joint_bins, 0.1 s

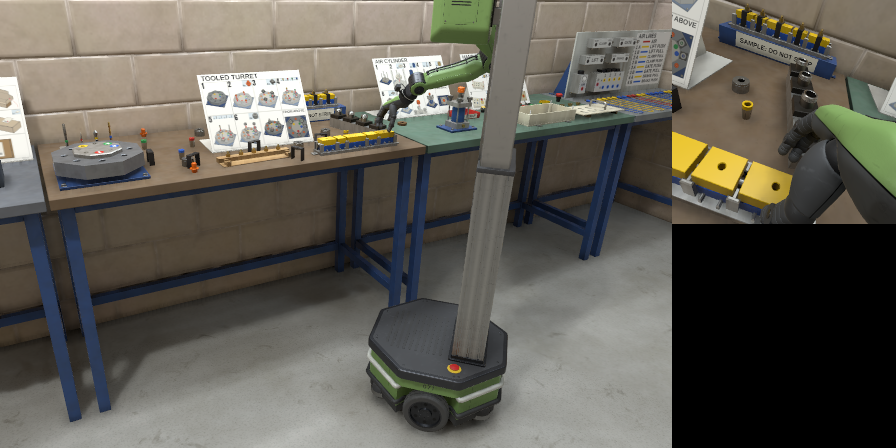R joints -32 37 108 -44 81, 335 -361 933, 21 22 -95, 69 -72 -2, 58, tips 15 10 124, 23 84 125, 6 83 125, -10 40 65. Torso joints 928. Base. Camera -106 1765 1472, 26 -87 -41, -95 -30 3

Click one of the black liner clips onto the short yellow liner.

127 130 131 126 130 159 128 128 128 128 128 128 128 128 128 128 128 128 128 128 128 128
